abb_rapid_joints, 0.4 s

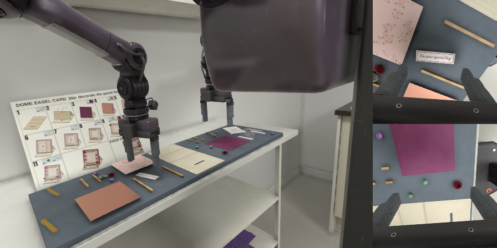R joints 106 50 -120 118 -70 1 65, 411 -212 1028, 0 0 -100, -100 0 0, 110. L joints 96 28 -117 106 -66 -1 97, 422 100 978, 0 0 -100, -94 -34 0, 84. Torso joints 859. Base. Camera -132 386 1221, 75 -62 -24, -65 -75 -8
T_ROB_R: MoveAbsJ [106.5,50.2,-119.6,117.8,-70.2,1.3,65.2], vmax, fine, tool0;
T_ROB_R: g_MoveTo 110.0;
T_ROB_L: MoveAbsJ [96.3,27.9,-116.7,106.4,-65.7,-1.4,96.9], vmax, fine, tool0;
T_ROB_L: g_MoveTo 83.8;
Set_torso [859.3];
Set_base [0.0,0.0,0.0];

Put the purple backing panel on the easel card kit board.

T_ROB_L: MoveAbsJ [95.6,27.9,-117.0,106.0,-65.2,-2.0,96.5], vmax, fine, tool0;
Set_base [0.1,0.1,0.0];
